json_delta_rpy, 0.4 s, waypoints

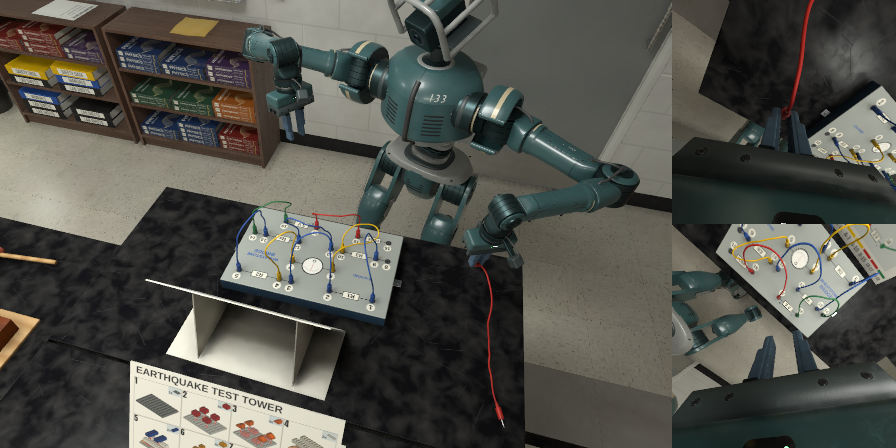R 401 -199 1170, 4 14 -99, 97 -25 0, 26. L 363 337 991, -10 -11 -99, 71 -71 1, 11. Base. Camera 1158 445 1883, -57 -38 -73, -58 82 2

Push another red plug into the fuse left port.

{"right": {"position": {"x": 0.2, "y": -0.2, "z": -0.1}}, "left": {"rotation": {"roll": -0.1, "pitch": 0.1, "yaw": -0.1}, "grip": 0.00}, "base": {"forward": -3.3, "left": -2.8, "turn_left": 0.7}}
